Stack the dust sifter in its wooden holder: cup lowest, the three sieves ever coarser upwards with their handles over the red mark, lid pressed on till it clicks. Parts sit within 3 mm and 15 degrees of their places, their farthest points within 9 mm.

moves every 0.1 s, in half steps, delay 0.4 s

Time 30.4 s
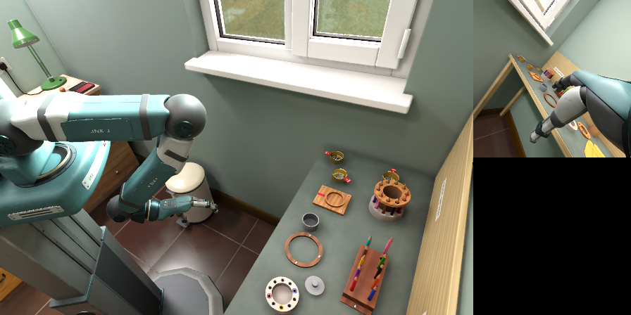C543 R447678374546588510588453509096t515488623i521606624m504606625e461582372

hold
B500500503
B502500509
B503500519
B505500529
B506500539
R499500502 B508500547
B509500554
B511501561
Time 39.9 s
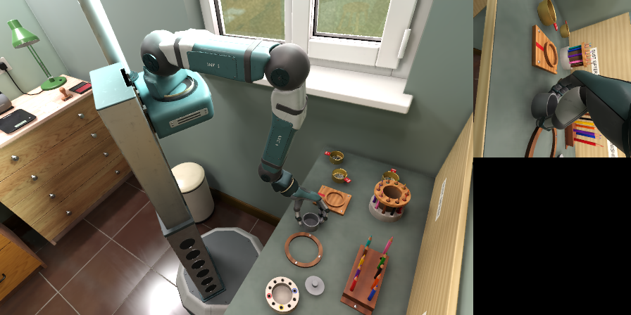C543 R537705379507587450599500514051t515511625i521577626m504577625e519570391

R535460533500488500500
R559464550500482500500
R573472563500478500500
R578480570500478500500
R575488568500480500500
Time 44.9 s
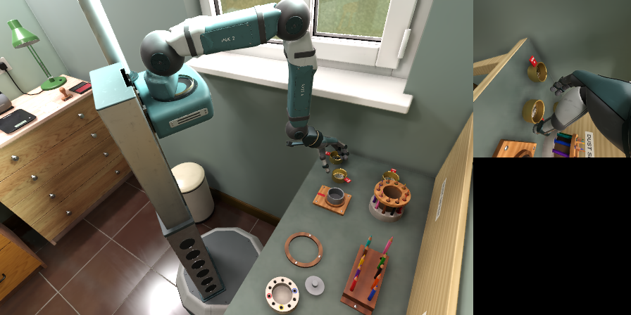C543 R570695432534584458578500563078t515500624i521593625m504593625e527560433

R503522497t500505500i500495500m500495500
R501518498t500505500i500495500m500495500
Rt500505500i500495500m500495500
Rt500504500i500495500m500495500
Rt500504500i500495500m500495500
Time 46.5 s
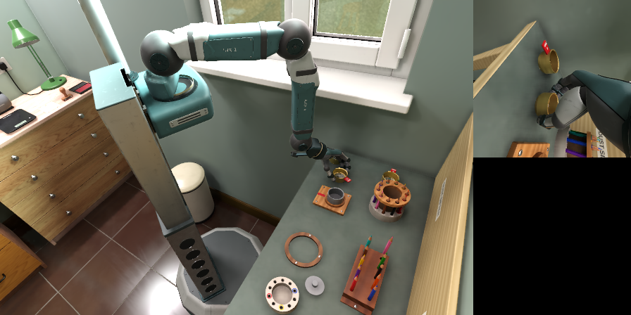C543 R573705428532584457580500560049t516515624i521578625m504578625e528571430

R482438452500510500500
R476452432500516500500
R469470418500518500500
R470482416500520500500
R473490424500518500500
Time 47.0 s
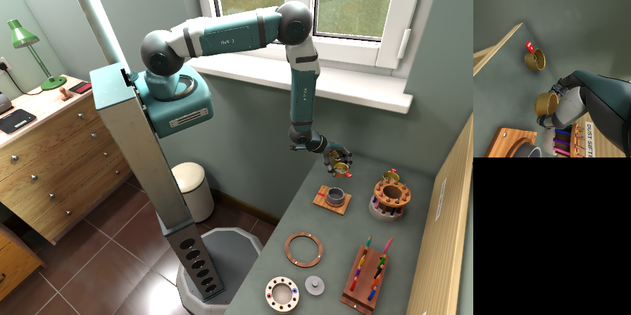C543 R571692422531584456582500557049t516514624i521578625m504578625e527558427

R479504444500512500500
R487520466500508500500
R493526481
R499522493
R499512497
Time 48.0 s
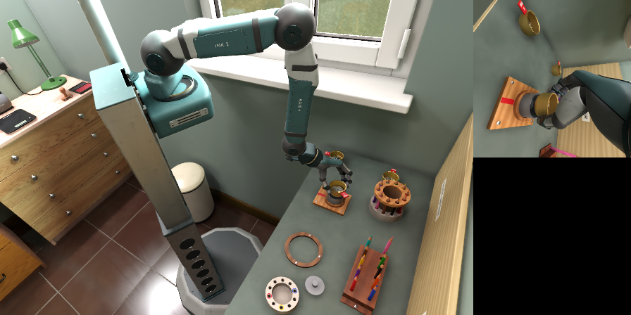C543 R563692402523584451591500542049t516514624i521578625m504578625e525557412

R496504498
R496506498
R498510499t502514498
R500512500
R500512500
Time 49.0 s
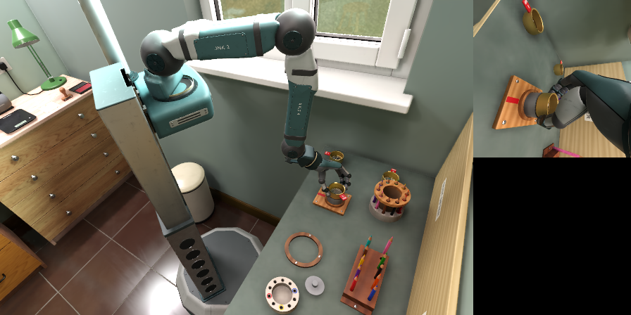C543 R562695401522584451591500542049t515514625i521578625m504577625e526561412

Rt500507499i500496499m500497499
R500496500t499500500i500499500m500499500
R500486500t500498500i500502500m500502500
R500474500t500496500i500504500m500505500
R497458501507506499500t500491500i500511500m500512500
R494448499514514498500t500479499i500523499m500522499
R483460490521524498500i500520500m500523500
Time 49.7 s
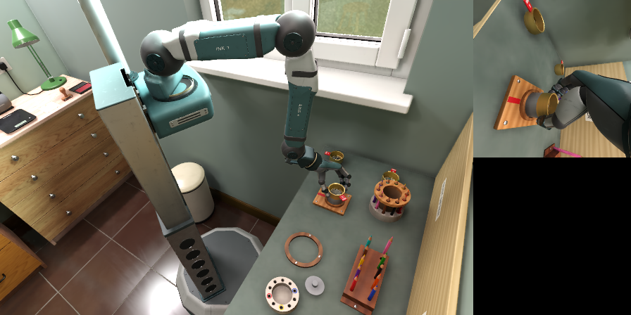C543 R562695401522584451591500542051t515512624i521578625m504578626e526560412

R471478481523528497500t500485499
R467494476523530497500i500505499
R467500476521530496500
R467502476521530496500
R469502477521530496500
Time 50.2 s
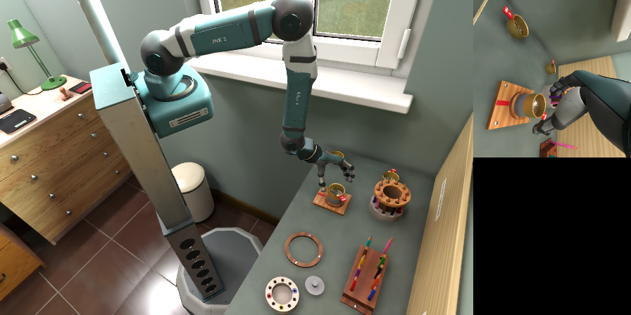C543 R560686401518589458595495530094t515493624i521602625m504601626e524550410

R470502478522532495500
R470502478522532495500
R470506478522532495500
R471512481522530495500
R482526492520526496500
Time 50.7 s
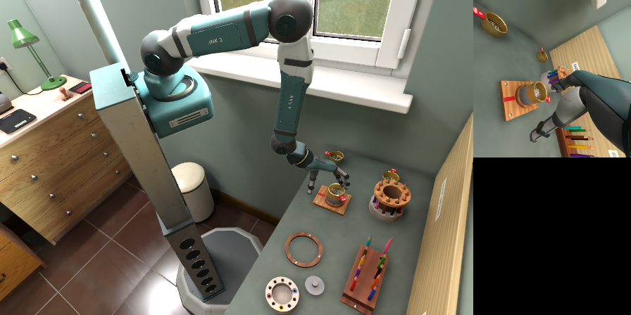C543 R551686396512596473599488501096t515489623i521601626m504605626e522550403

R495538502518520495500
R501540507513514495500
R503530508510508498500
R507518503
R513510499
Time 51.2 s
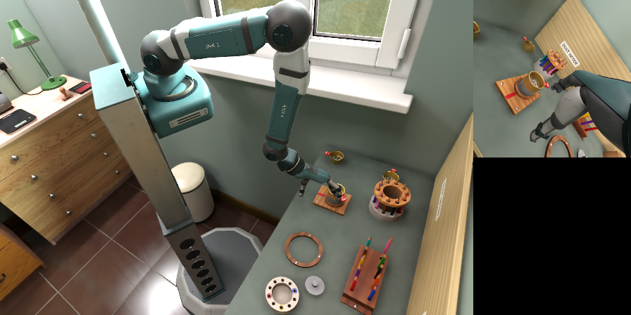C543 R545690392512599490595486472096t515489623i521601626m504605626e521555398

R519506497
R523502497
R530500501500498500500
R538500504500496500500
R542498514500494500500
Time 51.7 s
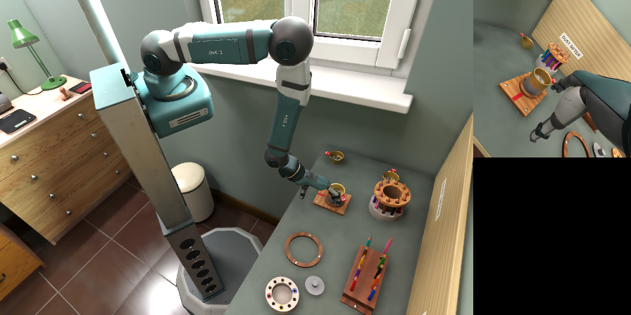C543 R547696394513599495593486466096t515489623i521601626m504605626e522560399

R542498528500492500500
R537500541500488500500
R528500545500488500500
R513500543500490500500
R504498535501492498500
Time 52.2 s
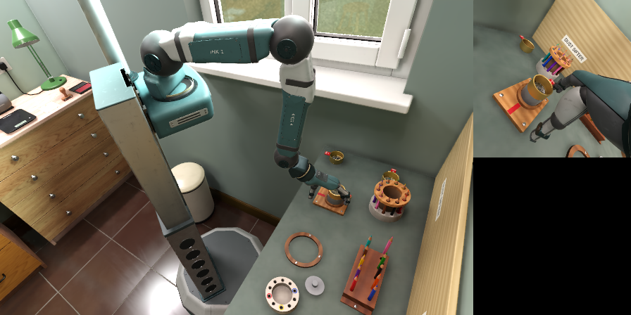C543 R555696395513599496594486469096t515489623i521601626m504605626e523560401

R499500526501494498500
R496500518500496500500
R497500512
hold
hold
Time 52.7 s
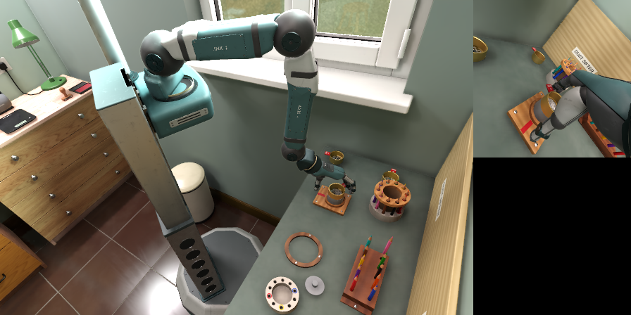C543 R561696405514599497597486478096t515489623i521601626m504605626e525560410

hold
R507492494
R514482489500502500500
R516474488
R513472490
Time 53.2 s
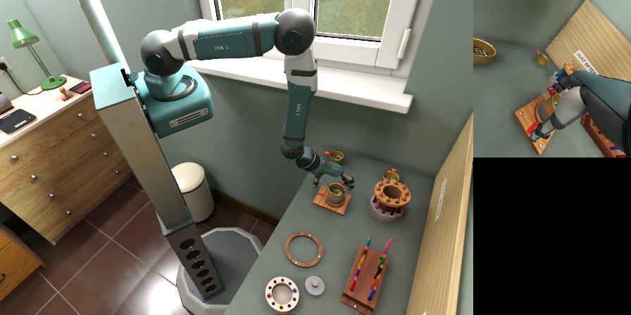C543 R560696407514599497597486480096t515489623i521601626m504605626e525560411

R507482494
hold
hold
R510488502503502499500t500509502i500498500m500495500
R521474503t500509502i500493500m500489500
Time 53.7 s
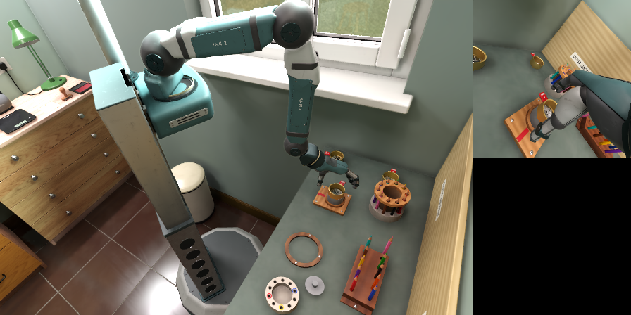C543 R564691405513599497597486479096t515489623i521601626m504605626e524554410

R532458506504504495500t500508501
R542448508508506493500t500504500m500496500
R559438509511508485500t500503500m500498500
R574436511514512482500i500501500
R587448515517512481500t500506501i500498501m500496500
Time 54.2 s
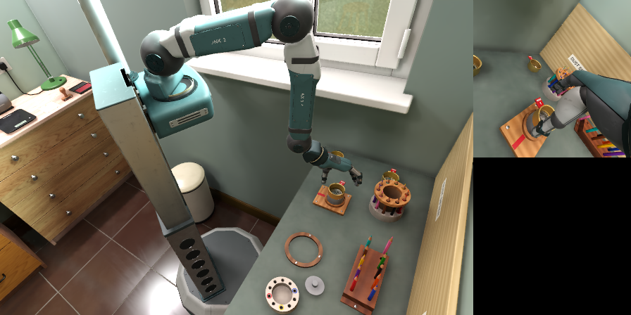C543 R566687405514599498596486478086t515496625i521595627m504598626e524552410

R598466516520512485500t500501500i500499500m501500500
R602500517521514496500t500506501i500496500m500499500
R601532515525514509500t500510500i500494500m500498500
R589558511524514515500t500496499i500503499m500500499
R578570511520514518500t500499500i500501500m500499500
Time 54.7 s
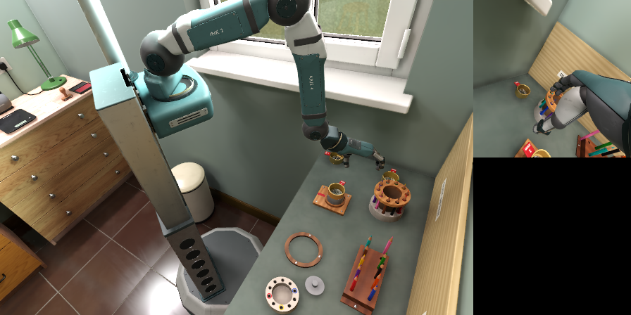C543 R588672409529595510591477465076t515502625i521593626m504593626e523544414

R562572508518512514500t500492499i500504499m500502500
R548566506513510510500m500501500
R534552502508506506500
R522536501504504502500i500501500
R509520500
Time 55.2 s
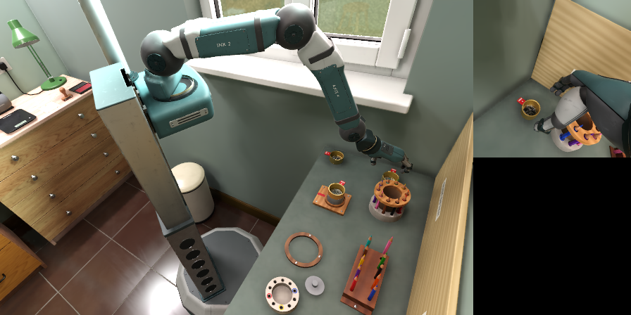C543 R609684413520595525588494452075t515503625i521592626m504593625e526559417

R503508499
hold
hold
R502518505500500500500t500505500i500495500m500495500
R508534512500498500500
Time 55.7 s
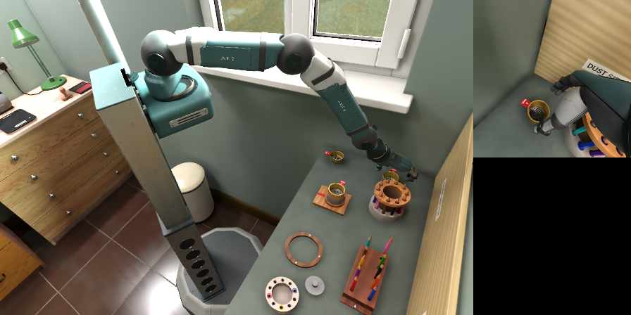C543 R616694414518594529585500448079t515500624i521594625m504594625e527576418

R509544515i500495500m500495500
R508542512500498500500t500504500i500495500m500495500
R503536508t500504500i500495500m500495500
R501526503t500504500i500495500m500495500
Rt500504500i500495500m500495500
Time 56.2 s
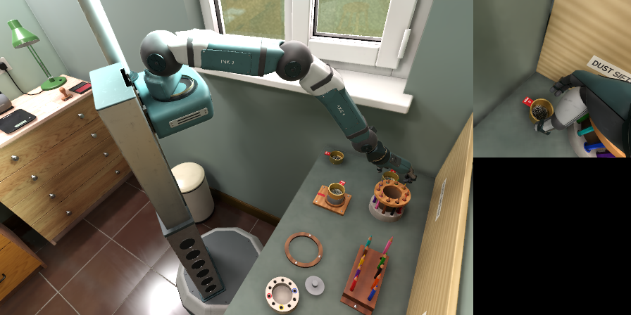C543 R617698416517594529586500449071t515503624i521590625m504590625e526580418

R498504499t500504500i500495500m500495500
Rt500504500i500495500m500495500
Rt500504500i500495500m500495500
Rt500504500i500495500m500495500
Rt500504500i500495500m500495500
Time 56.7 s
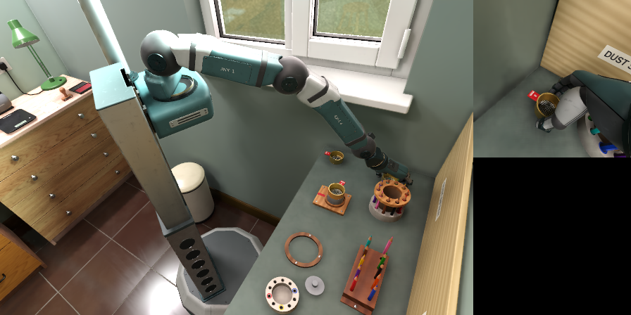C543 R618705417517594529586500449058t515509624i521582625m504582625e524591419

Rt500499500i500501500m500495500
Rt500505500i500498500m500499500
Rt500511499i500495499m500499499
Rt501516499i500491499m500498499
R500498500m500496499
R500488500t501514498i499490498m500494499
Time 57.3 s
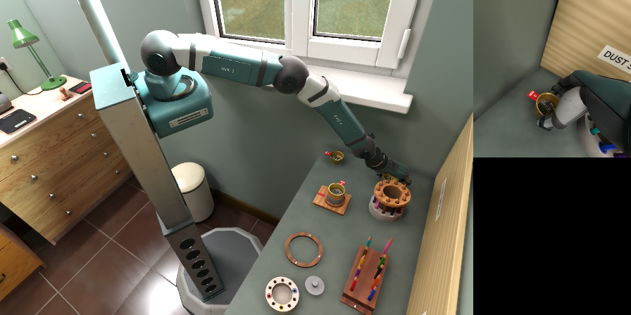C543 R617705417517594529586500449051t515510625i521577626m504576626e524591419

R500474500
R492456499
R483440494i500491499
R469426491500502500500
R456416487500504500500
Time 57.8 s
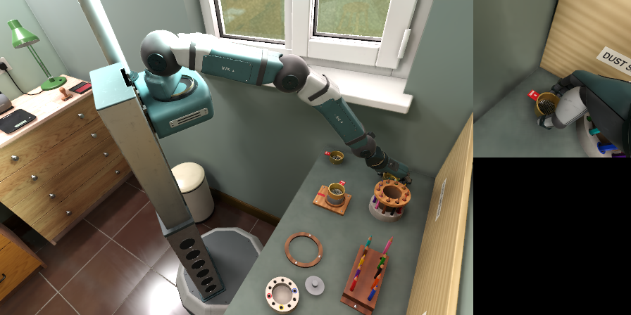C543 R618704417517594529586500449048t515513625i521577625m504576625e524590419

R446412484
R438416481499504502500
R427428478501506503500
R417444476501508503500
R407468474501508503500
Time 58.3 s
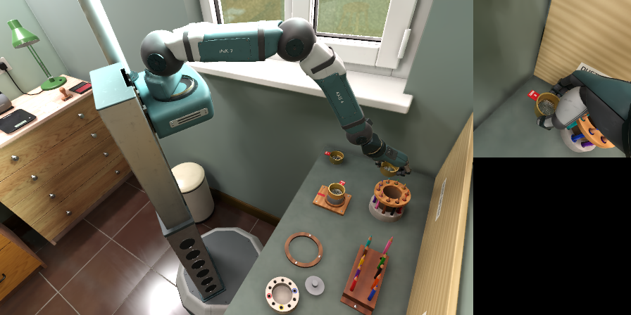C543 R609683414519594529585499447048t515513624i521576625m504576625e527561417

R399490470500510500500
R399510470500510500500
R402524469499510502500
R411536473501510503500
R423542476499510502500
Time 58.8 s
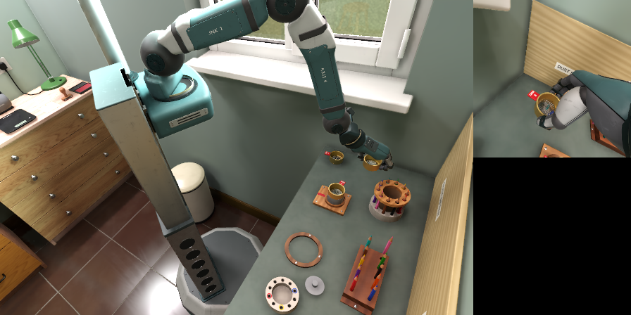C543 R586671407521594528581499442048t515513624i521576625m504576625e521540412

R445544482500506500500
R466544489500504500500
R485536495
R496524498
R499512497
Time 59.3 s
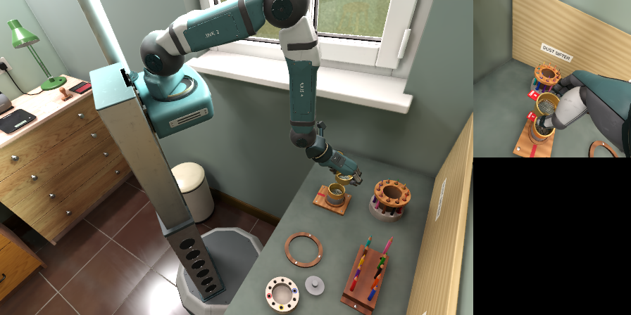C543 R566679401522594526576500435048t515513624i521576625m504576625e521542406

hold
hold
hold
R499500502
R499504502
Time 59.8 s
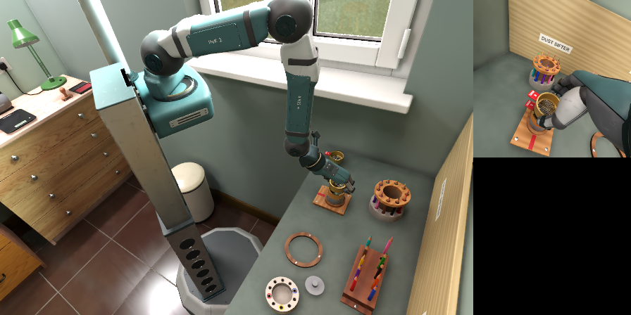C543 R563686400523594526575500434048t515513624i521576625m504576625e522550404

R499508502
R502512501
R502512501
R500510500
R498508499
R498508499
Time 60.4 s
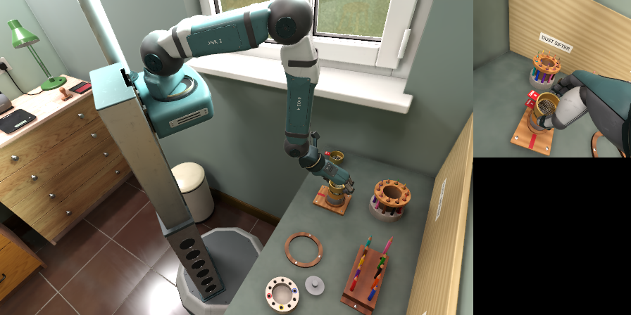C543 R563687400523594526576500434048t515513624i521576625m504576625e522550404

R500506500
hold
hold
R500498500t500511499i500493499m500496499
R500496500t500504500i500498500m500499500
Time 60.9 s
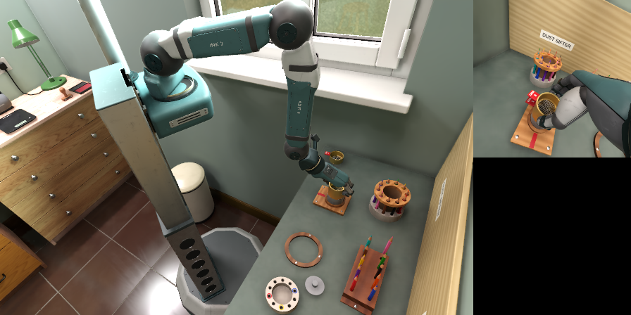C543 R563689400523594526576500434048t515513624i521576625m504576625e523553404

R500486500t500499500i500501500m500501500
R500476500499498502500t500497500i500503500m500503500
R501462498498494510500t500495500i500505500m500505500
R501452498494488517500t500484500i500519500m500518500
R502458505494480524500t501480499i500525499m500525500
R503474517492476527500t500483499m500522500
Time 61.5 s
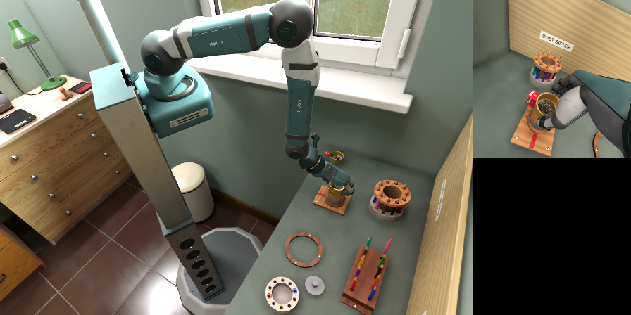C543 R563688400523594526576500435051t515511624i521578626m504577625e523552404

R505486522494472528500
R506494520495472526500
R507502514495474526500
R505512509495474526500
R505520504497474527500
